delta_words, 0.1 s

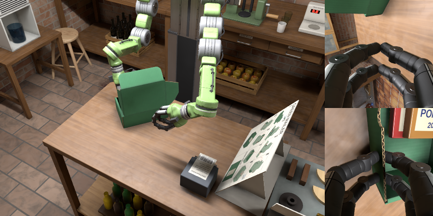R -203 1007 1195, 17 95 -26, 29 -30 -91, 0, tips 18 -5 145, 18 7 146, -18 8 146, -18 -5 145. L -24 880 895, -71 61 34, 50 79 -36, 0, tips 19 8 146, 18 -5 146, -18 -7 145, -18 6 146. Base. Camera 1071, 0 67 74, 100 1 0

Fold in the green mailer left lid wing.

R up 1 away 9 cw 8 open 1t500525483i500460471m500461471r500537472 L tipaway 0 open 1t500498499i500504498m500503499r500497498 B500500500
